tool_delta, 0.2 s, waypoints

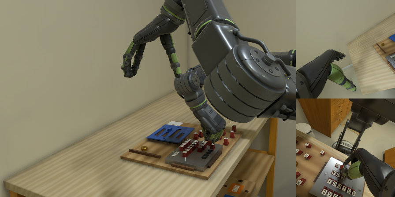R 190 437 992, -8 94 34, 84 25 -48, 1, tips 15 35 124, 16 58 126, 6 44 64, -10 41 57, -22 41 51. L 8 147 741, 0 100 0, 91 0 -41, 96, tips 15 12 123, 21 -106 124, 4 -106 125, -13 -107 122, -28 -104 102. Base. Camera 515, -1 27 96, 100 5 0

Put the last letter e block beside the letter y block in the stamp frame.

R495504510501500498499t501511497i502489496m500501498r500500500l500500500 L502500499500500500500 B500500500
